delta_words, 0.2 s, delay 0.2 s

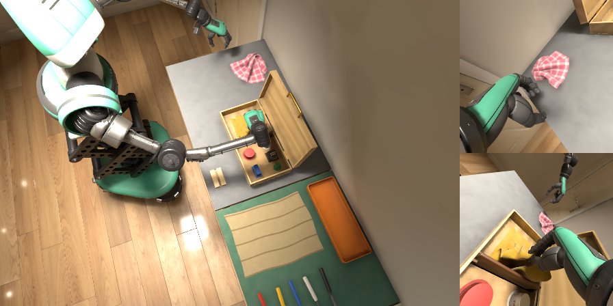R 102 1126 587, 17 96 22, -36 -15 92, 0, tips 15 37 125, 25 48 125, 6 49 126, -10 43 56, -22 42 51. L -46 1122 1021, 0 100 -1, -100 0 0, 44, tips 15 -17 124, 24 -76 125, 6 -76 125, -10 -41 65, -21 -39 60. Base. Camera 1230, 0 93 38, 100 0 0

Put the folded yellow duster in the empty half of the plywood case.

R left 19 down 25 away 51 tipaway 9 tipleft 4t505537481i492483491m499483489r499500500l501499501 L right 53 down 29 near 31 ccw 18t500500500i500500500m500500500r500500500l501500500 B500500500
